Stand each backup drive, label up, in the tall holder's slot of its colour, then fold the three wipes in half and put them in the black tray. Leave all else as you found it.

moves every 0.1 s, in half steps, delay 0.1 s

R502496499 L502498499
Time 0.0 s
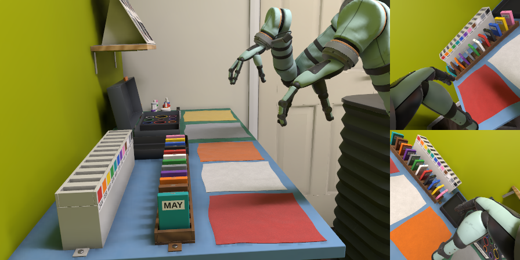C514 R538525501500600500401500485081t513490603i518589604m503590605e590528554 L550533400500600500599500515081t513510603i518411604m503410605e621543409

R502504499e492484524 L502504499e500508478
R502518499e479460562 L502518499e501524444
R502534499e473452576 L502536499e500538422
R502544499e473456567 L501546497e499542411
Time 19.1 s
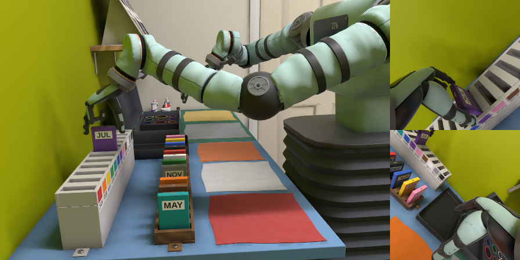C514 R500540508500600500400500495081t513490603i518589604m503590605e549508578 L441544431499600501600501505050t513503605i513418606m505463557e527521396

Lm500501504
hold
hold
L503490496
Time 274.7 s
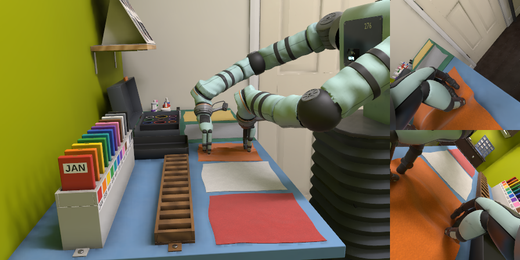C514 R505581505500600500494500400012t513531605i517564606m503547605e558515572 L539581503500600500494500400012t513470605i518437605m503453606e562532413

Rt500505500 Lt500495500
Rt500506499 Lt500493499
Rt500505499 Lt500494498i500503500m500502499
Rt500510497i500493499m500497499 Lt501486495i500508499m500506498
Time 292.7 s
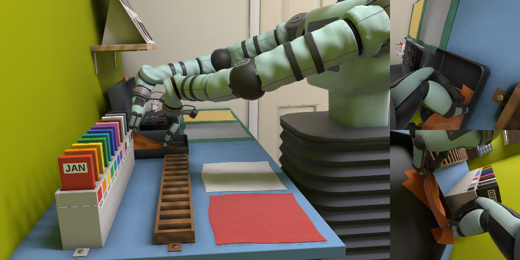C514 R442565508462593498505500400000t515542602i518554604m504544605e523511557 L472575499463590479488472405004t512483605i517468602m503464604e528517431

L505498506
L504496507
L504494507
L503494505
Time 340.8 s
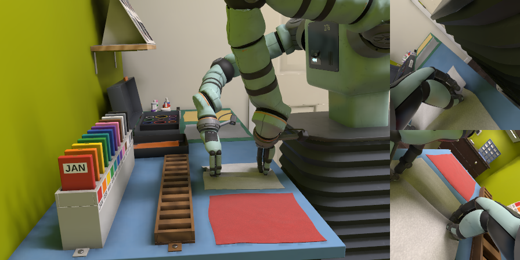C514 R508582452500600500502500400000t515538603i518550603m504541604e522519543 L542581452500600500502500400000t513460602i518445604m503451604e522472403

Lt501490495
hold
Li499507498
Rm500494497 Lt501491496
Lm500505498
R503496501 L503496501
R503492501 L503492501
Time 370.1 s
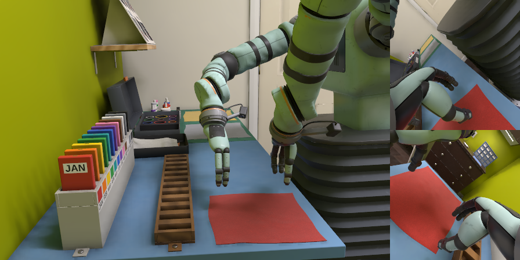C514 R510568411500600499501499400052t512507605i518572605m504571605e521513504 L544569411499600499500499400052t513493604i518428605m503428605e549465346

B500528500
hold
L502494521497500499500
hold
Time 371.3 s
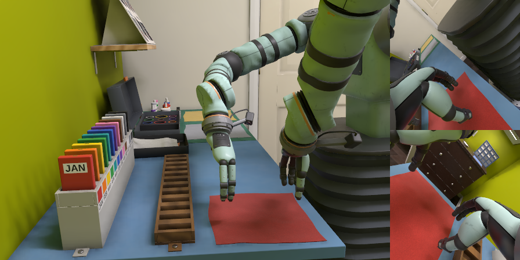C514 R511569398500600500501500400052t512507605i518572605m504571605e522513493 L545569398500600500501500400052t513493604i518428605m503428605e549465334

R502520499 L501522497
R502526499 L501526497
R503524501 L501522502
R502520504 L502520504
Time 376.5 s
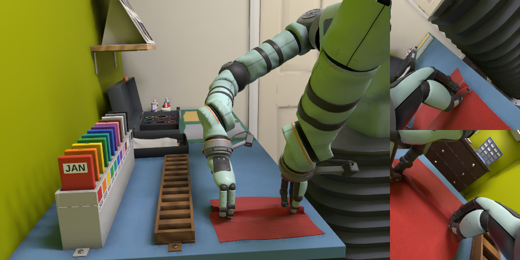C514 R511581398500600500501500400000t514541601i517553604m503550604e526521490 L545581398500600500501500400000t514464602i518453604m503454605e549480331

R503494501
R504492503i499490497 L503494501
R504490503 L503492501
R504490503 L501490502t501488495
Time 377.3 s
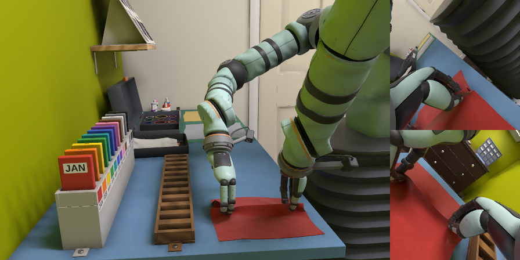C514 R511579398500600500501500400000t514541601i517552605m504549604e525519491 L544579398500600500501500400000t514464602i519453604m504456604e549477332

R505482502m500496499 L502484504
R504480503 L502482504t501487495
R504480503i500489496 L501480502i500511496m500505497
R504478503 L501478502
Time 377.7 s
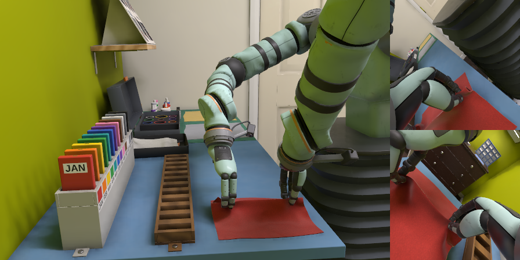C514 R511575398500600500501500400000t514541602i517552605m504548604e524518492 L544575398500600500501500400000t513464602i517452604m504457605e548473333

R504478503t501512494 L502478504t502486494m500506497
R503486501 L502486504
Li498511495
Lm501506497
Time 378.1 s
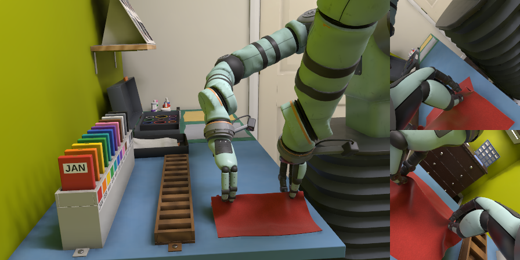C514 R512572398500600500501500400000t514541602i518552605m504548604e523516492 L544572398500600500501500400000t514464603i519453605m503457605e548468334

hold
Li500512495
hold
R503496505
R501498506
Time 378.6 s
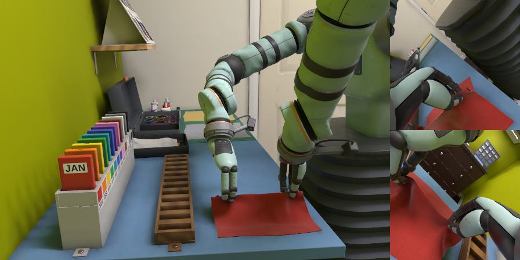C514 R512572398500600500501500400000t514541602i518552605m504548604e523516492 L544572398500600500501500400000t514464603i518453605m503458605e548468335

hold
hold
hold
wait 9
Le500504500
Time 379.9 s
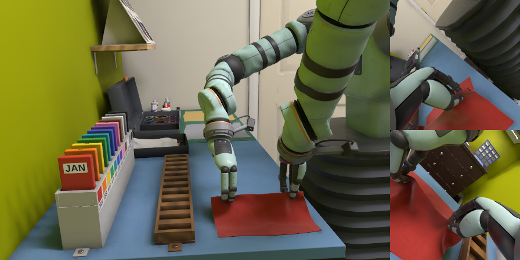C514 R511572398500600500501500400000t514541602i518552605m504548604e523516493 L544572398500600500501500400000t514464603i519453605m503458605e548468335

Le501504497
Le500504500
Le500504500
Le501504497
Le501504497
R504494503 L502494504e497494504
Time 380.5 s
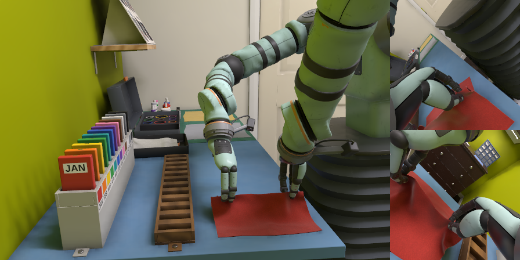C514 R511572398500600500501500400000t514541602i518552605m504548604e523516493 L544572398500600500501500400000t514464603i519453605m503458605e548468334

R504488503 L502488504e498488505
R501482502 L502484504e497484508
R501478502 L503480501e500482509
R502476504 L503478501e503478505
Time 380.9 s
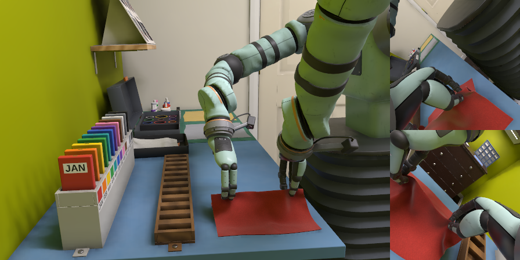C514 R511571398500600500501500400000t514541602i518552605m504548604e522515493 L544571398500600500501500400000t514464603i519453605m503458605e548466335

R504474503 L504476503e504478505
R503472501 L502474504e528500475
R501472502 L502472504e532498473
R501470502 L501466497
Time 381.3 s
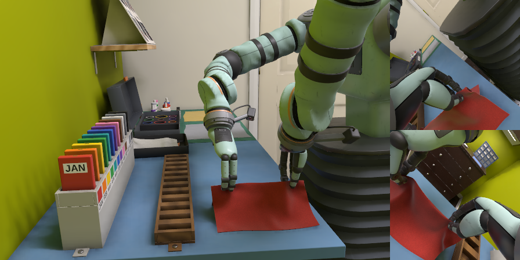C514 R512566399500600500501500400000t514541602i518552605m504548604e521512493 L544566398500600501500501400000t514464603i519453605m503458605e550463335

R502470504 L497464495
R502472504 L496466497
R502472504 L501472502
R502476504 L502476504
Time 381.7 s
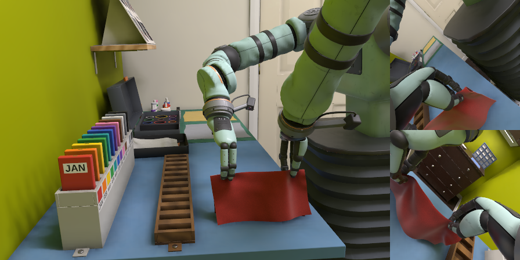C514 R511560399500600500501500400000t514541602i518552605m504548604e520508494 L544560398500600500501500400000t514464603i519453605m503458605e556460331

R500478504 L500476504
R498476505501500502500 L501478506
R497476508499500503500 L499478507499500503500e513496494
R497478508499500503500 L496478506500500504500
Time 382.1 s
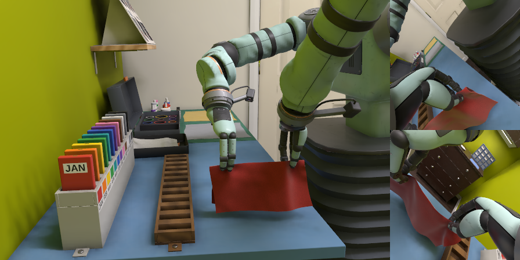C514 R511555399499600500501500400000t514541602i518552605m504548604e519505495 L543555398500600500501500400000t514464603i519453605m503458605e559457330

R497480508500500504500 L497480508500500504500
R495480509500500504500 L495480509500500504500
R494480510500500504500 L494482510500500504500e508498494
R495484509500500504500 L495486509500500504500
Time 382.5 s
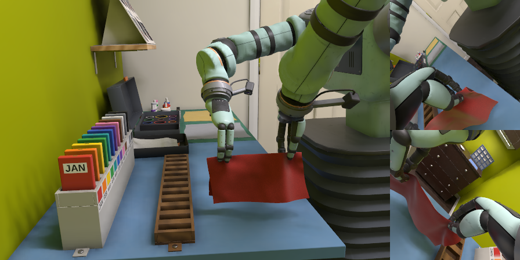C514 R510551401496600500501500400000t514541602i518552605m504548604e518503497 L542551399496600500501500400000t514464603i519453605m503458605e561455330

L500492504
hold
hold
hold
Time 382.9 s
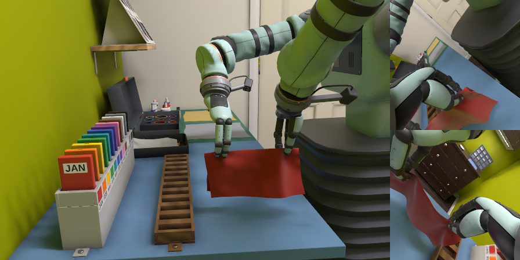C514 R509549401494600500501500400000t514541602i518552605m504548604e518502497 L541550400495600500501500400000t514464603i519453605m503458605e562455330

hold
hold
hold
hold
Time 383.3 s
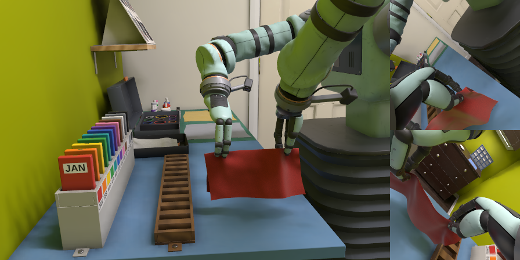C514 R509549401494600500501500400000t514541602i518552605m504548604e518502497 L541550400495600500501500400000t514464603i519453605m503458605e562455330

hold
hold
hold
hold
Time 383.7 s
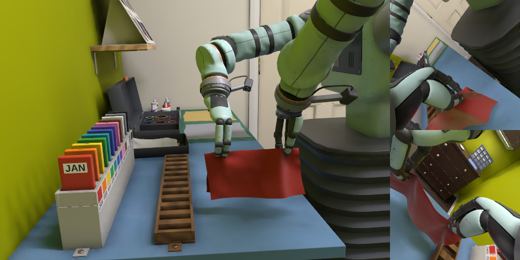C514 R509549401494600500501500400000t514541602i518552605m504548604e518502497 L541550400495600500501500400000t514464603i519453605m503458605e562455330

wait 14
B500496500
B500484500
B500468500
B500457500
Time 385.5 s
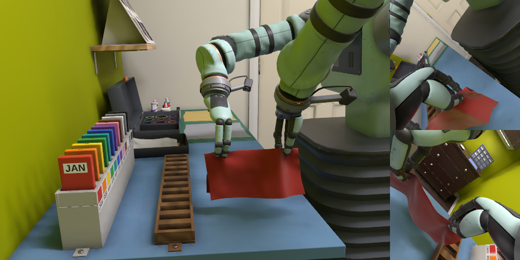C514 R509550403494600501501501400000t514541602i518552605m504548604e517502501 L541550401495600501501501400000t514464603i519453605m503458605e562455333

B500455500
B500460500
B500472501
hold
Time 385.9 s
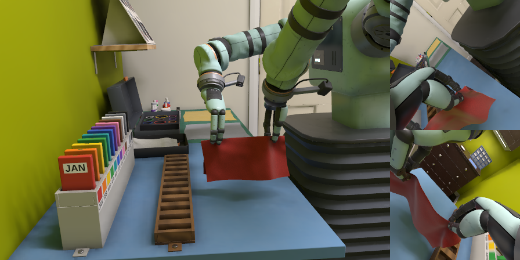C514 R507549425495600499501499400000t514541602i518552605m504548604e516502519 L540549424495600499500499400000t514464603i519453605m503458605e561454351

hold
hold
hold
hold
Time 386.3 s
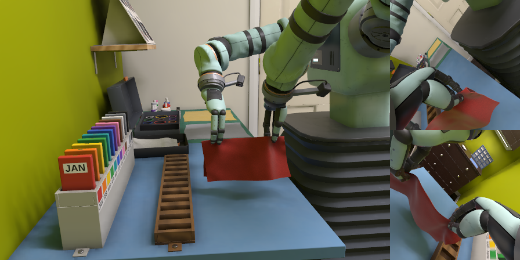C514 R508550424494600500501500400000t514541602i518552605m504548604e516502521 L540550423495600500501500400000t514464603i519453605m503458605e562455353

hold
hold
hold
hold
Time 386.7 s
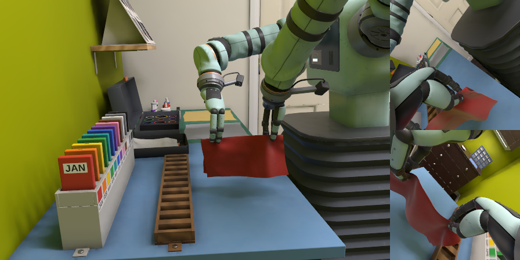C514 R507549426494600499501499400000t514541602i518552605m504548604e516502522 L540549425495600499501499400000t514464603i519453605m503458605e561455354

hold
hold
hold
hold
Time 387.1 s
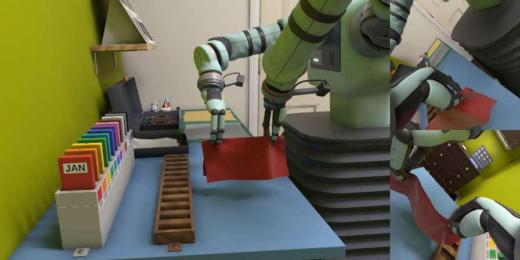C514 R508549425494600500501500400000t514541602i518552605m504548604e516502521 L540550424495600500501500400000t514464603i519453605m503458605e561455354

hold
hold
hold
hold
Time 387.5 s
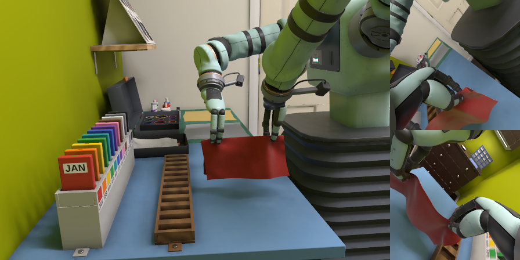C514 R508549425494600500501500400000t514541602i518552605m504548604e516502521 L540550424495600500501500400000t514464603i519453605m503458605e561455354

hold
hold
hold
hold
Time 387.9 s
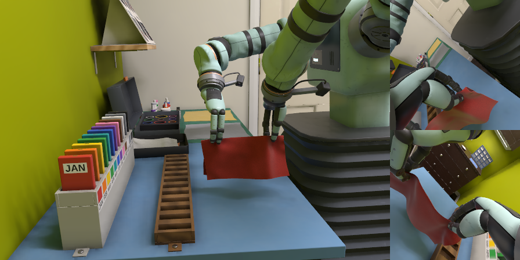C514 R508549425494600500501500400000t514541602i518552605m504548604e516502521 L540550424495600500501500400000t514464603i519453605m503458605e561455354

hold
hold
hold
hold
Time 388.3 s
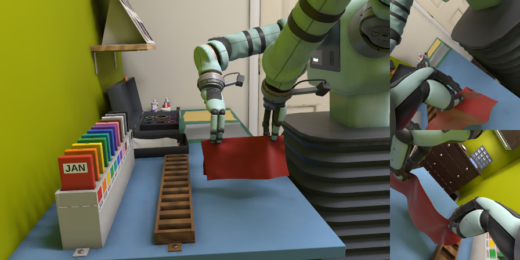C514 R508549425494600500501500400000t514541602i518552605m504548604e516502521 L540550424495600500501500400000t514464603i519453605m503458605e561455354

hold
R499496512 L499496512503500501500
R495494522499500503500 L497496521504500503500e485506505
R493494530 L494496528504500503500e479506508
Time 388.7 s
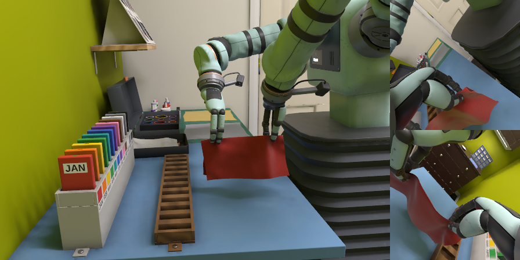C514 R507549426494600500501500400000t514541602i518552605m504548604e516502522 L540550425495600501501501400000t514464603i519453605m503458605e561455354

R492496533501500502500 L491494531504500503500e476504514
R489496537501500502500 L490496534e469498519
R486496540499500503500 L488496535502500504500e461492535
R485496543500500504500 L487496542502500504500e459496534
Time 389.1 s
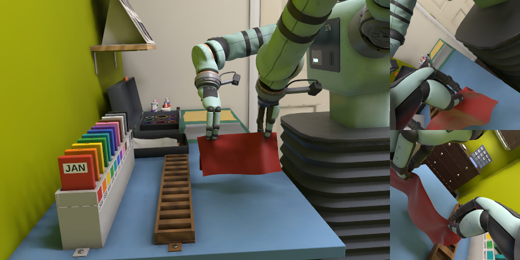C514 R505549433493600500501500400000t514541602i518552605m504548604e516501529 L537549431493600503501503400000t514464603i519453605m503458605e555455357

R486496549 L488498548502500504500
R482496554501500502500 L485498552502500504500e474560493
R480496554501500502500 L481498552503500505500e478576486
R479496557500500504500 L478496551e475584490
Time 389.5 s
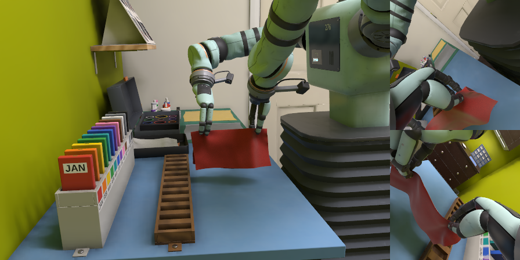C514 R501549443490599500501500400000t514541602i518552605m504548604e516501538 L533549441491600504500504400000t514464603i519453605m503458605e548460361

R478496560 L477496553502498504500e472580502
R476496561502500504500 L476496556501498506500e469572513
R476500561502500504500 L476498556501500506500e467566523
R474496560500500504500 L474496555503500505500e468556531
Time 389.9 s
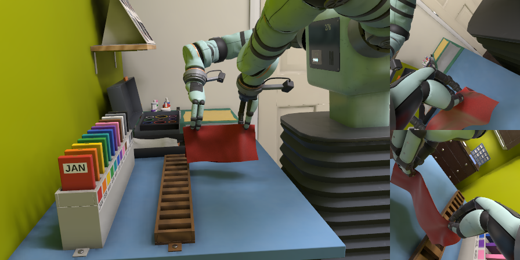C514 R496549456487599500501500400000t514541602i518552605m504548604e518501550 L528549452488599504501504400000t514464603i519453605m503458605e541477362

R471496559500500504500 L471498554503500505500e468546536
R472498556500500504500 L471498550501500506500e472544534
R470498553500500504500 L472498547501500506500e476548534
R470496548500500504500 L470498544501500506500e480546532
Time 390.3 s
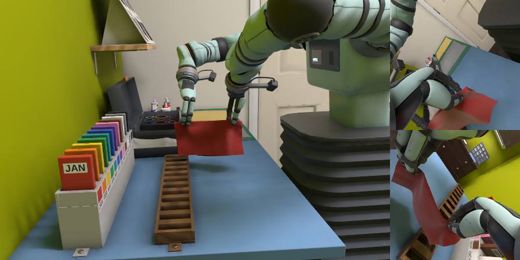C514 R489548469484599499501499400000t514541602i518552605m504548604e521501560 L521549464484599505500505400000t514464603i519453605m503458605e534487369

R468496544501500506500 L468498540501498506500e483538528
R467498541501500506500 L467498536502498508500e485536529
R462498541502500508500 L463496534503500510500e490538529
R457498539500500509500 L458498532503500510500e491542531
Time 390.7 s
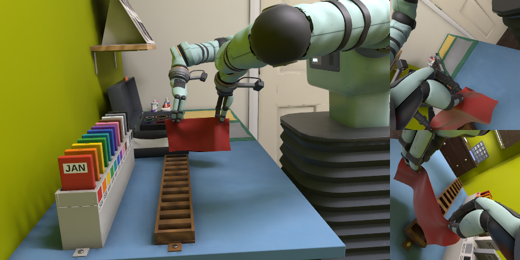C514 R481548479480598499501499400000t514541602i518552605m504548604e524501565 L513549474480598505501506400000t514464603i519453605m503458605e530496377

R454498538500502509500 L453498532503500510500e492542533
R452498534501502511500 L450498529503500512500e491530531
R451496531502500513500 L450498525502500513500
R453498523501500511500 L453498518501500511500
